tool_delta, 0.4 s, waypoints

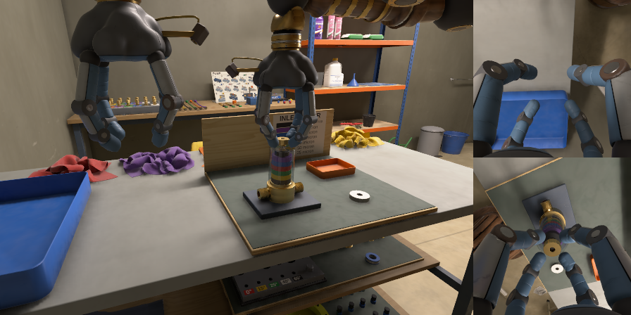R 99 155 586, 0 100 -1, 73 1 69, 38, tips 0 -28 179, 29 0 179, 0 29 179, -28 0 178. L -159 100 418, 0 100 0, 88 0 -48, 70, tips 0 45 178, 44 0 179, 0 -45 179, -45 0 179. Camera 331, -1 33 95, 100 2 0

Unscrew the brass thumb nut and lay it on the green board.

R500500500499500498488t500508500i491500499m500493500r507500500 L500500500500500500501i500500500m500500500r500500500
